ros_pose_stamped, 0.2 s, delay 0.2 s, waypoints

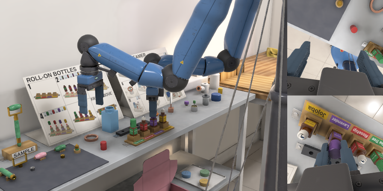R 419 4 91, 0 0 -100, -35 94 0, 23. L 522 309 207, 0 0 -100, 0 -100 0, 94. Base. Camera -252 1427 681, 43 -85 -31, -90 -45 -1
right_pose: {position: {x: 0.4191, y: 0.0042, z: 0.0909}, orientation: {x: 0.179, y: -0.984, z: 0.000, w: 0.002}}
right_gripper: {position: 0.0229}
left_pose: {position: {x: 0.5223, y: 0.3092, z: 0.2068}, orientation: {x: 1.000, y: 0.000, z: 0.000, w: 0.000}}
left_gripper: {position: 0.0940}
base: {forward: 0.0000, left: 0.0000, turn_left: 0.000}

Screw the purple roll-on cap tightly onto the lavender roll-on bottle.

right_pose: {position: {x: 0.4187, y: 0.0043, z: 0.0907}, orientation: {x: 0.162, y: -0.987, z: 0.000, w: 0.002}}
right_gripper: {position: 0.0000}
left_pose: {position: {x: 0.5225, y: 0.3090, z: 0.2067}, orientation: {x: 1.000, y: 0.000, z: 0.000, w: 0.000}}
base: {forward: 0.0000, left: -0.0001, turn_left: 0.000}
